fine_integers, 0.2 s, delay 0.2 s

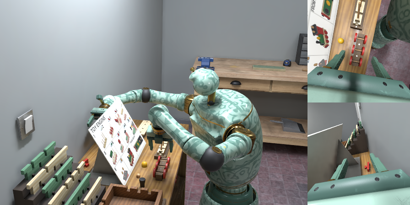R 724 -167 175, 51 84 -19, 85 -53 -1, 65. L 479 104 135, -19 -29 -94, -84 54 0, 80. Base. Camera 964 1309 843, -33 -88 -35, -94 35 1
72430,-16708,17450,-17787,-9837,-14623,6540,47852,10395,13548,13571,-24772,2390,8000,0,0,0

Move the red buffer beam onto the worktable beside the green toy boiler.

74894,-13245,14567,-18488,-10251,-14137,6540,47856,10390,13531,13568,-24765,2393,8000,10,-11,1
